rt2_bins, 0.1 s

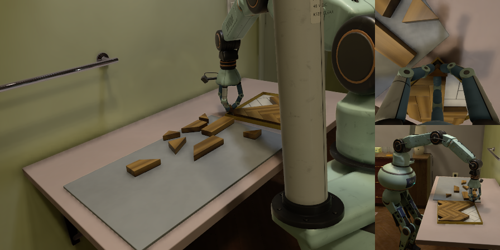R 641 -94 47, 0 2 -100, 66 -75 -1, 15, tips 0 -15 146, 13 7 146, -14 8 146. Base. Camera -357 463 478, 86 -32 -40, -39 -92 -9

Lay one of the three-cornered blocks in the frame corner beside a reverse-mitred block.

0 128 127 127 128 128 128 255 128 128 128 128 128 128 128 128 128 128 128 128
